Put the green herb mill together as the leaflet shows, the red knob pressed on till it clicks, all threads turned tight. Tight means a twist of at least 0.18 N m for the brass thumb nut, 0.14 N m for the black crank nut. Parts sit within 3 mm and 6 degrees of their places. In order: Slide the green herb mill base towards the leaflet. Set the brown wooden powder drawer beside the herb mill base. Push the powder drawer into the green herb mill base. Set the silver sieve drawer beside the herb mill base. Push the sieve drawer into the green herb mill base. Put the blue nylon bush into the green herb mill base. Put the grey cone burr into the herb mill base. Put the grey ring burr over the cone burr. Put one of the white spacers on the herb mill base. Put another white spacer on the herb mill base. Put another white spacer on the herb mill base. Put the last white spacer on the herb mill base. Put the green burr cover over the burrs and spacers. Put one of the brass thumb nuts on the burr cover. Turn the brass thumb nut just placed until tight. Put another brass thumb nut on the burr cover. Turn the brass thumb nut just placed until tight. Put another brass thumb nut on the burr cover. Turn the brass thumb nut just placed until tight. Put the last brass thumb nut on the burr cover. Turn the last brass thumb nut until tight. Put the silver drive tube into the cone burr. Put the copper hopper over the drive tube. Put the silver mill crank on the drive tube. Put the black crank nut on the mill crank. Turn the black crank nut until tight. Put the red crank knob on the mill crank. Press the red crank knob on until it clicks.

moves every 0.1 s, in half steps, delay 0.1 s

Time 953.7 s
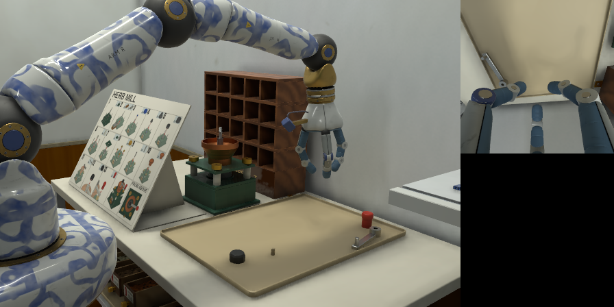C513 R556564494512599505497496600038t500473647i523513647m477513647e473487460

R597532439498462491500t500502500i499499500m502499500
R585530446498466491500
R560528462498476493500i504503502
R537526477499486496500
R519520491501494496500
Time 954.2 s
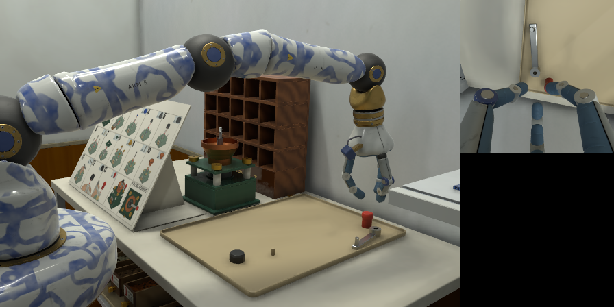C513 R577572480516599507468499595032t500475647i521512647m480512647e490505449

R507512498501498498500
hold
R499502502
hold
hold
hold
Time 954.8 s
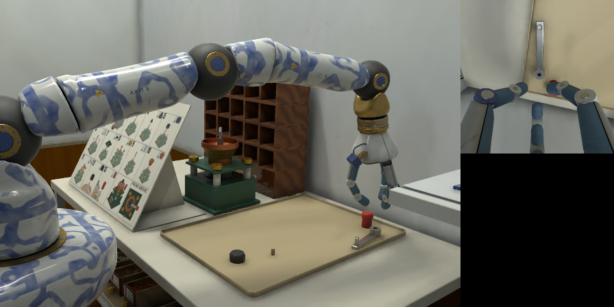C513 R578575480517598507467499594032t500475647i521512647m479512647e491509448

hold
R500528500
R500554500
R500562500500502500500
R500552500
R500544500
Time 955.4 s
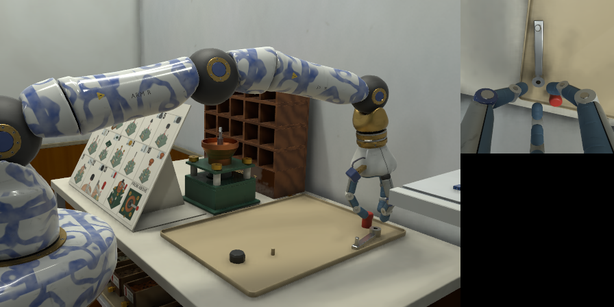C513 R578583480517598507467499595032t500475647i521512647m479512647e492512448

R500536500
R501522498
hold
hold
hold
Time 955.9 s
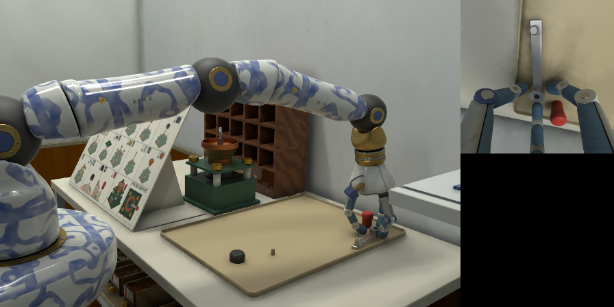C513 R578591480517598507468499595032t500475647i521512647m479512647e492515449

R498500499t500501500i499499500m502499500
R495500497t500509497i489493495m511493495
R488500493499498504500t500519491i477486486m524486486e492488508
R482500489498498508500t500527485i468481477m532481476
R479500486495496509500t500519490i478487486m523487485
R474500481495496511500t500512495i487492493m514491492
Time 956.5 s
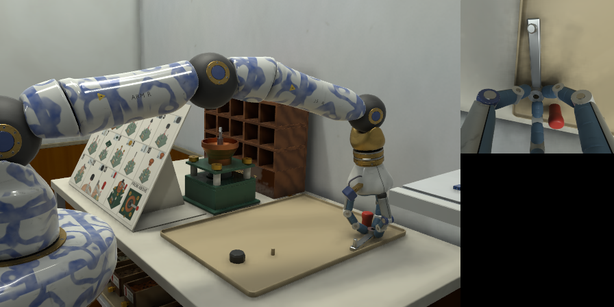C513 R576591478514599506467499594017t500481645i513508643m487508644e491513450

R472498482495494511500t500506498i495497498m506495497
R472500482494496513500i495497498m505495497
R474500483494496513500t500506498m505495498
R476500483495496511500t500505498i496497498m504496498
R481500487496496507500t500504498i497498498m503497498
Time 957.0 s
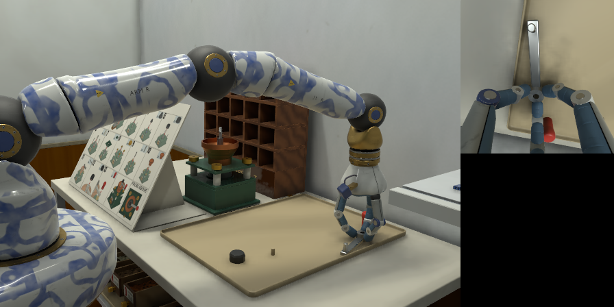C513 R569591474504600502463500593019t500480645i515508645m486508644e491510450

R488502493497498505500t500503499i498499499m501497499
R497502497t500502499i499499499m500498500
R502500501499500502500t500503499i498498499m501497500
Rt500504498i497497498m503497498
Rt500505498i495496498m505496498
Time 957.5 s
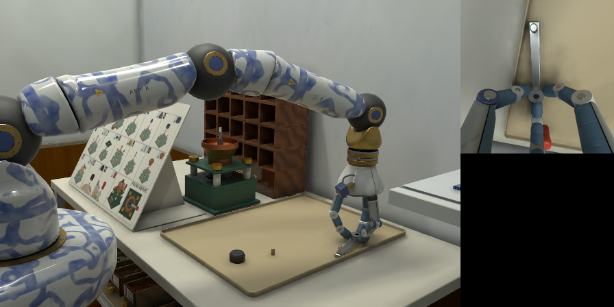C513 R567591472500600500462500592021t500480645i515509645m484508645e491509449

Rm505497498
R500500500t500506498i494496497m506497497
Rt500509497i490493495m510494495
Rt500521489i476485483m524486483
Rt500532478i464478466m537479466
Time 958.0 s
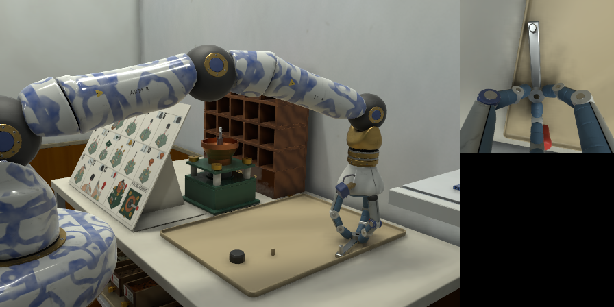C513 R567591472500600500462500592019t500481645i514509645m486508645e491510449

Rt500536474i461476460m539477460
R499494502
R492472508500496500500
R478448519500492500500t500535474i464477462m537475461
R450432540500484500500
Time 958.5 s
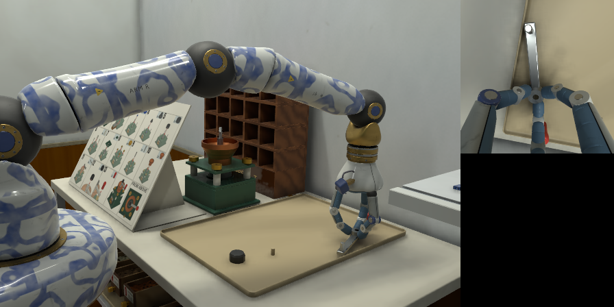C513 R566588473500600500460500592016t500482645i512507644m488509644e490508450

R425428563500478500500
R410426573500472500500
R408426575499472502500
R408426575499472502500m536474462
R408424579499470502500e431446525
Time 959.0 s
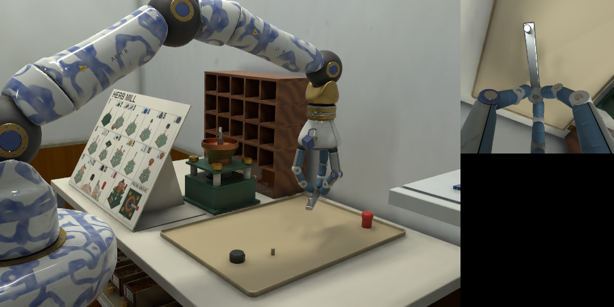C513 R546570490501600501442500581015t500482645i512507644m488509644e475487456

R409426577498470501500
R409428577498472501500
R409428575499472502500m535473462
R409426577499472502500
R407432578499472502500
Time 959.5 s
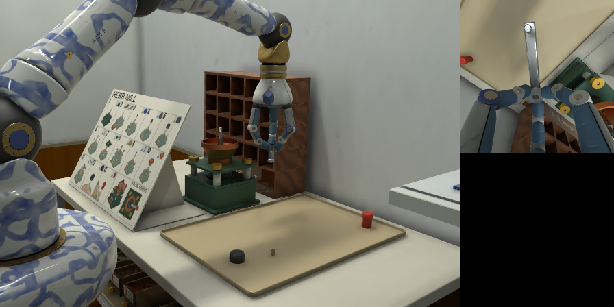C513 R522551509501600500422500563016t500482645i512507644m488509644e459474461

R407442579499472502500
R409460577500474500500
R414478572500476500500
R436496553499480502500t500536473i464478463m535473462
R458506534501488502500
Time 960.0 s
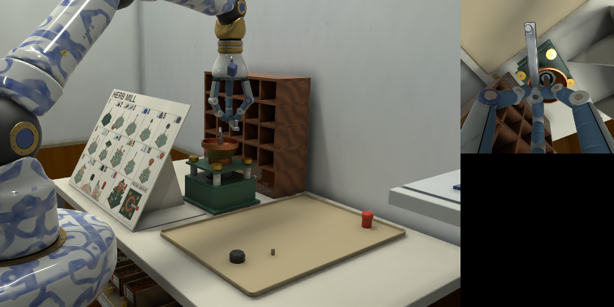C513 R498540529501600500410501543015t500482645i512507643m488509644e448471465

R481512516502494501500
R492510506500498500500
R498506501
hold
hold
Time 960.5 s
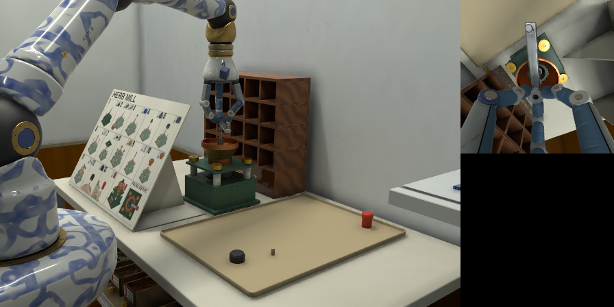C513 R494542532500600500408500540016t500482645i512507643m488508644e446472467

hold
R500500500498502499500t500537472i464478464m534472463
R498504499492504500500
R496506501490504499500
R498508501t500536473i465477464
R501510498
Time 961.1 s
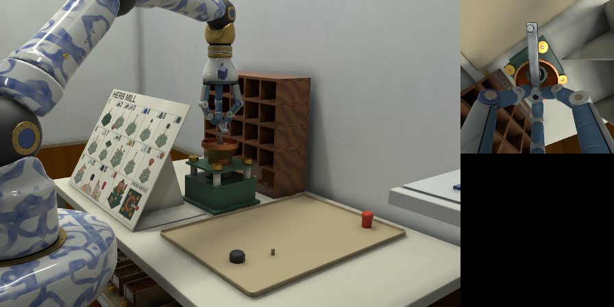C513 R493543532500600495409502541015t500482645i512508643m487508644e446474469

R501512498
R500512500
R500510500e492502506
R500510500e492502506
R500510500
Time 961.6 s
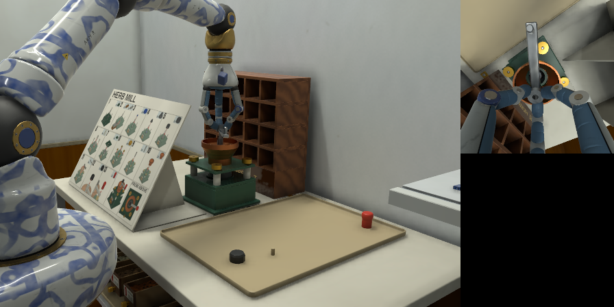C513 R494546532500600495409502542016t500482645i512507643m487508644e446475470

R500510500
R501510498i465478465m534472463
R500512500
R500512500
R500510500
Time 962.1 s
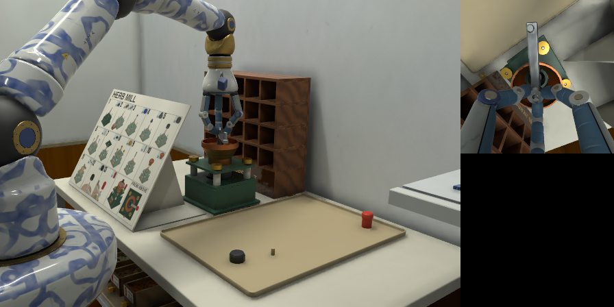C513 R494550532500600495409502542016t500481645i512507643m487508644e445475470

R500508500
hold
hold
Rt500529481i472482477m530479474
R500500500t500511495i489493494m511491494
